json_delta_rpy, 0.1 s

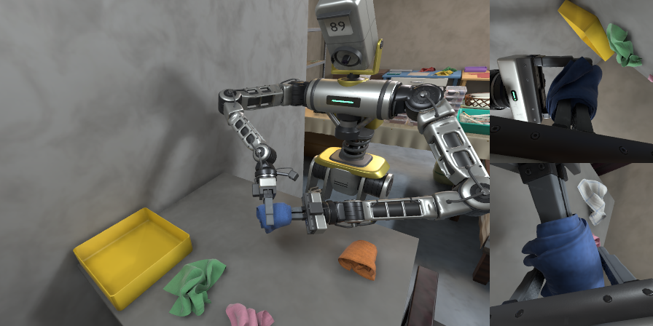R 526 -15 161, 54 46 -71, 51 49 71, 78. L 492 2 176, 67 -74 3, 64 57 -51, 4. Base. Camera 943 330 637, -63 -63 -45, -68 73 -8

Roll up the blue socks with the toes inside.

{"right": {"position": {"x": 0.0, "y": 0.6, "z": -0.5}, "rotation": {"roll": 0.2, "pitch": 0.2, "yaw": 0.0}, "grip": 0.67}}
